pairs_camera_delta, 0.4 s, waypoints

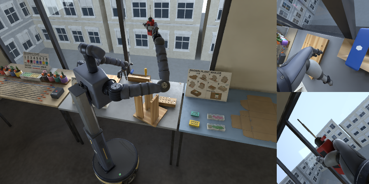R 55 -521 1409, -79 -43 45, 59 -74 33, 0, tips 24 33 125, 21 47 113, 6 33 95, -8 32 95, -26 44 104. L -179 -166 2204, 11 89 44, 67 26 -70, 96, tips 15 12 123, 21 -104 125, 4 -106 125, -13 -106 122, -28 -105 102. Base. Camera 2225, -8 -74 -67

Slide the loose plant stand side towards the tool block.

R: position x=+0 y=+0 z=+0 rotation rx=-0.2 ry=+0.2 rz=-0.2 thumb thumb_x=-4 thumb_y=+20 thumb_z=-5 index index_x=-1 index_y=-14 index_z=-8 middle middle_x=+1 middle_y=-7 middle_z=-17 ring ring_x=+2 ring_y=-7 ring_z=-10 little little_x=+9 little_y=-8 little_z=-6 | L: position x=-51 y=-49 z=+52 rotation rx=+0.5 ry=+22.8 rz=+12.3 thumb thumb_x=-1 thumb_y=+0 thumb_z=+0 index index_x=+0 index_y=-2 index_z=+0 middle middle_x=+0 middle_y=+0 middle_z=+0 ring ring_x=+0 ring_y=+0 ring_z=+0 little little_x=+0 little_y=+0 little_z=+1 | base forward=+0 left=+0 turn_left=+0.0
